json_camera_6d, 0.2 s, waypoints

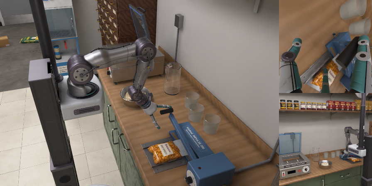R 107 132 1308, 56 58 60, 67 12 -74, 119, tips 0 -66 124, 71 41 117, -57 33 123. Camera 939, 0 -84 -55
{"arm": {"position": [0.107, 0.132, 1.308], "rotation": [0.494, -0.810, 0.318, 0.665, 0.116, -0.737], "gripper": 0.119, "thumb": [0.000, -0.066, 0.124], "index": [0.071, 0.041, 0.117], "middle": [-0.057, 0.033, 0.123]}}

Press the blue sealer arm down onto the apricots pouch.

{"arm": {"position": [0.102, 0.117, 1.286], "rotation": [0.504, -0.805, 0.313, 0.670, 0.136, -0.730], "gripper": 0.119, "thumb": [0.000, -0.069, 0.123], "index": [0.063, 0.036, 0.122], "middle": [-0.059, 0.034, 0.123]}}
